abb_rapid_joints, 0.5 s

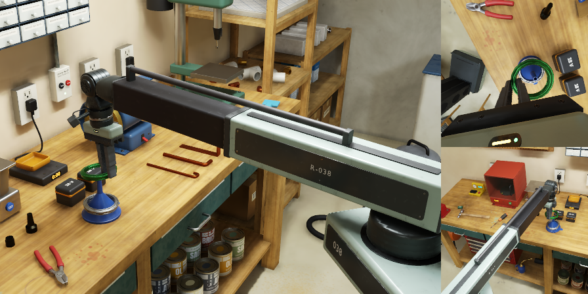R joints 56 335 0 -95 -90, 520 -686 163, -5 8 -100, 56 -82 -9, 14. Torso joints 818. Camera 675 769 938, -28 -86 -43, -95 30 2
MoveAbsJ [55.6,335.5,-0.1,-95.4,-89.8], vmax, fine, tool0;
g_MoveTo 14.3;
Set_torso [817.7];

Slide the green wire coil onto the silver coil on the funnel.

MoveAbsJ [56.0,341.1,-0.2,-95.6,-90.1], vmax, fine, tool0;
g_MoveTo 0.4;
